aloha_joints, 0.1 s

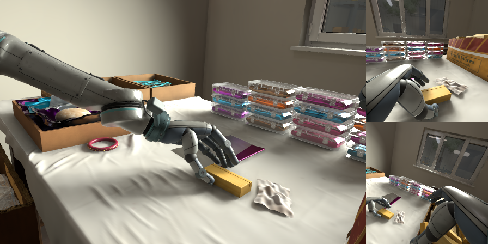R joints 82 100 121 127 74 58 -151, 502 -286 989, 32 38 -87, 95 -10 31, 93, tips 15 -10 122, 21 103 119, 4 105 123, -13 105 119, -28 101 98. L joints 93 28 64 81 38 7 -74, 667 -53 749, 6 -69 -72, -97 13 -20, 56, tips 15 -12 122, 21 -83 123, 4 -83 123, -12 -84 120, -28 -85 106. Torso joints 639. Camera 236 -291 1001, 75 58 -31, 63 -78 4
[1.621, 0.495, 1.111, 1.409, 0.656, 0.120, -1.287, 0.60, 0.015, -0.012, 0.122, 0.021, -0.083, 0.123, 0.004, -0.083, 0.123, -0.012, -0.084, 0.120, -0.028, -0.085, 0.106, 1.434, 1.737, 2.104, 2.215, 1.293, 1.009, -2.636, 1.00, 0.015, -0.010, 0.122, 0.021, 0.103, 0.119, 0.004, 0.105, 0.123, -0.013, 0.105, 0.119, -0.028, 0.101, 0.098, 0.639]

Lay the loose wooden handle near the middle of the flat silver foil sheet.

[1.595, 0.497, 1.131, 1.402, 0.634, 0.124, -1.290, 0.60, 0.015, -0.012, 0.122, 0.021, -0.083, 0.123, 0.004, -0.083, 0.122, -0.012, -0.083, 0.120, -0.028, -0.085, 0.106, 1.435, 1.738, 2.103, 2.216, 1.294, 1.008, -2.636, 1.00, 0.015, -0.010, 0.122, 0.021, 0.103, 0.119, 0.004, 0.105, 0.123, -0.013, 0.105, 0.119, -0.028, 0.101, 0.098, 0.639]
